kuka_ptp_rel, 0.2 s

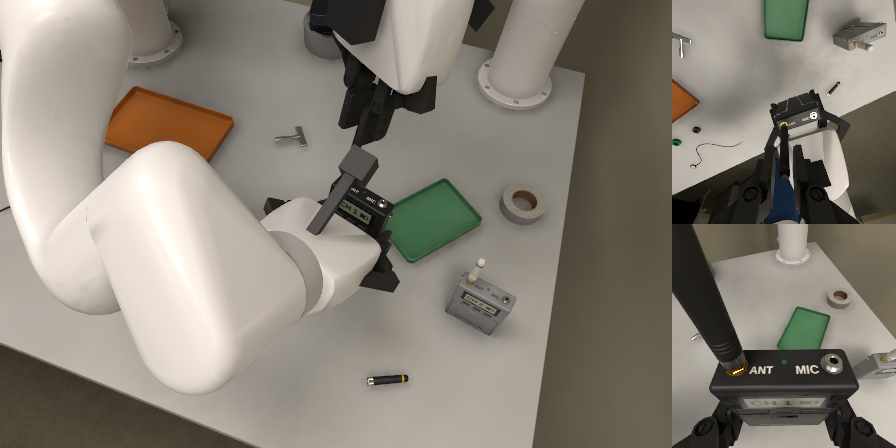R joints 20 60 20 50 26 101 -119, 485 92 150, -72 32 -62, 45 89 -6, 64. L joints 8 -17 20 127 10 55 157, 446 96 291, 19 -16 -97, 72 70 3, 17. Camera 764 108 617, -52 -6 -85, -14 99 2

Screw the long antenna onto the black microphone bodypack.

R: GRIP(54.9)
L: PTP_REL {A1 -1.45, A2 -0.24, A3 1.10, A4 0.14, A5 1.00, A6 -0.08, A7 9.09}
L: GRIP(0.0)
